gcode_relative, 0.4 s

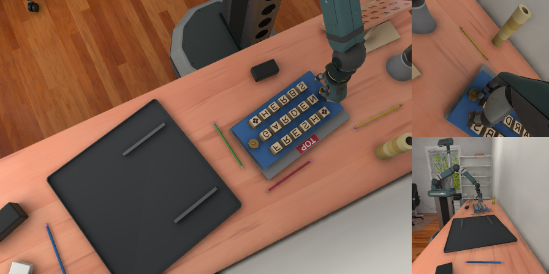R -18 546 828, 6 -52 -85, -9 85 -52, 21, tips 15 22 124, 15 73 125, 7 43 74. Base. Camera 477 768 1849, -10 -22 -97, -90 44 0

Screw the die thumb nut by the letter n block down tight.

G91 G1 X0.2 Y-2.0 Z0.1 A0.2 B0.0 C0.5 S25.4
M100 (thumb) 0.2 -1.9 1.0
M100 (index) -0.2 1.1 0.8
